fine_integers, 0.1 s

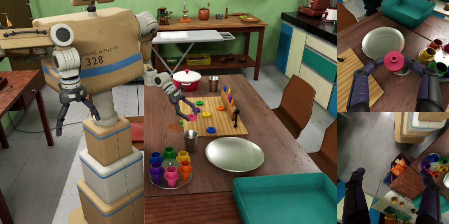R 309 -269 361, 0 0 -100, 0 100 0, 126, tips 0 -74 146, 0 74 147. L 324 288 182, 79 10 -61, 12 -99 0, 43, tips 0 33 146, 0 -27 146. Base. Camera 1178 -628 882, -65 59 -48, 68 74 -2
30906,-26908,36096,-14,-31391,-6,12610,0,-7439,14612,0,7364,14674,32364,28764,18224,-27658,-1670,-13580,4349,0,3336,14571,0,-2673,14623,0,0,0

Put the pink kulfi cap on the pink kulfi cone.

30888,-26893,36107,-13,-31402,-3,12610,0,-7436,14613,0,7360,14675,35220,24447,20011,-28318,519,-13890,2887,0,1929,14286,0,-679,14032,1,2,0
